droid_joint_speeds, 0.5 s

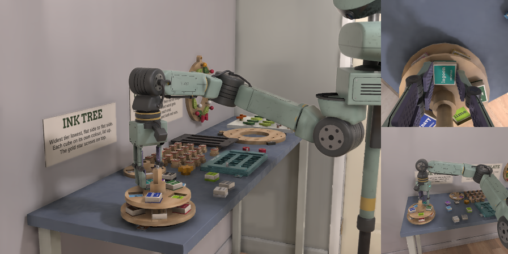R joints 29 106 -82 94 -73 97 -61, 716 178 88, 0 0 -100, -79 -61 0, 33. Torso joints 560. Camera 445 1316 450, 14 -97 -19, -99 -14 0

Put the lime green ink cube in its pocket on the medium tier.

[0.00, 0.01, 0.01, -0.01, 0.01, 0.01, -0.01, 0.60, 0.000]
